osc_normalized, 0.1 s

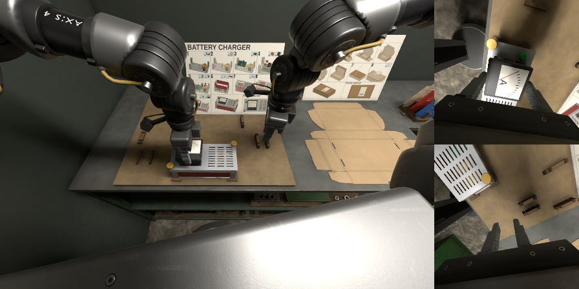R 389 -230 168, 0 0 -100, 89 -45 0, 29. L 398 24 143, 0 0 -100, 98 -20 0, 81. Base. Head -11 55. Camera 121 -14 544, 56 -11 -82, -19 -98 0

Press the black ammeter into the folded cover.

[0.000, 0.000, 0.000, 0.000, 0.000, 0.000, 0.47, 0.001, -0.001, -0.028, 0.000, 0.000, 0.000, -0.30, 0.000, 0.000, 0.000, 0.000, 0.000]
